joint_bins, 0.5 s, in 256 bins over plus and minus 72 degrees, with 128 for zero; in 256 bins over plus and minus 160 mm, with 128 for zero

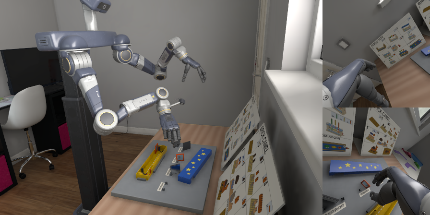R joints 22 40 -76 88 -2 -107 99, 498 -141 105, 5 -5 -100, 60 -80 7, 23, tips 15 28 124, 23 65 125, 6 66 125, -10 40 66, -21 39 59. L joints 49 65 -55 107 46 -99 33, 514 235 326, 0 0 -100, -100 0 0, 96, tips 15 12 123, 21 -106 124, 4 -106 125, -13 -107 122, -28 -104 102. Torso joints 623. Base. Camera 769 -1037 579, -33 90 -30, 94 33 -5

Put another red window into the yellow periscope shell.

114 133 142 103 132 128 141 61 128 128 128 128 128 128 128 128 128 128 128 128 128 128 128 128 128 128 128 128 128 128 255 128 128 128 128 128 128 128 128 128 128 128 128 128 128 128 128 128 128 128
